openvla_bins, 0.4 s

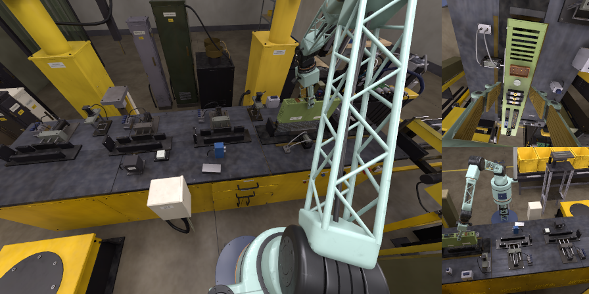R 573 -307 1032, 41 53 74, -13 -77 63, 83. Camera 898, 0 -62 -78

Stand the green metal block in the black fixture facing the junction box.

142 164 177 128 129 128 116
